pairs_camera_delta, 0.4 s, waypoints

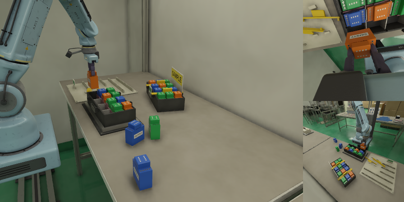R -297 -147 1040, -1 93 38, 48 34 -81, 35. Base. Camera 441, 1 -93 -38

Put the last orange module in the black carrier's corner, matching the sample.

position x=-3 y=+37 z=+18 rotation rx=+0.0 ry=+0.0 rz=+0.1 grip=-10 | base forward=+0 left=+0 turn_left=+0.0
